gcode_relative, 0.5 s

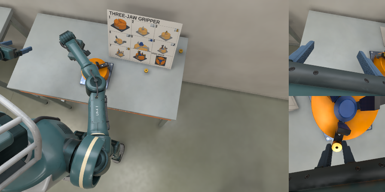R 544 94 115, 0 0 -100, -100 1 0, 25. L 487 384 239, 74 -6 -67, -8 -100 0, 110. Base. Camera 150 -385 1079, 25 7 -97, 23 -97 -1

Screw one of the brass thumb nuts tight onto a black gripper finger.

T1 G91 G1 X0.0 Y0.0 Z0.0 A0.0 B0.0 C-23.2 S0.1
